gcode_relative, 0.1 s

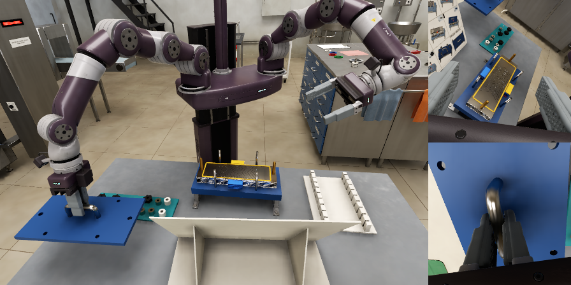R 354 -658 183, 13 -9 -99, -84 53 -15, 14. L 497 4 373, -35 -84 -41, -92 25 29, 94. Base. Camera 929 -528 651, -77 36 -52, 45 89 -4

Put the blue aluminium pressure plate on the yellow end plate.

T1 G91 G1 X-8.1 Y16.3 Z12.0 A0.0 B0.0 C-0.3 S0.4
